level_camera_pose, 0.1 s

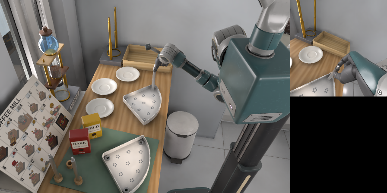R 101 825 1100, -27 96 7, 22 -1 98, 3, tips 16 33 124, 17 58 125, 6 45 63, -10 43 56, -22 42 51. Base. Camera 993, 4 69 73, 100 -5 0
R525706525473596507522499598003t500500500i500500500m500500500r500500500l500500500 B500500500

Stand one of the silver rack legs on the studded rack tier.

R525707524482597517566499575000t502515495i501484494m500499500r500499500l501499500
